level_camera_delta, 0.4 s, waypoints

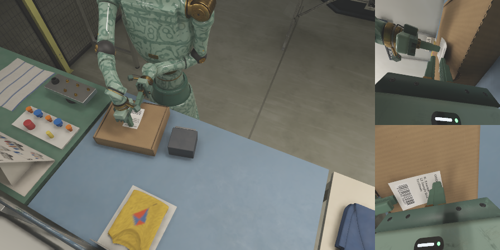R -297 982 673, 10 99 -13, -24 -10 -97, 0. L -273 968 782, -25 16 -96, 4 99 15, 12. Base. Camera 1060, -2 83 56, 100 3 0

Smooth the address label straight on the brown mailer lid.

R500502500 L510496513502500499500 B500500500
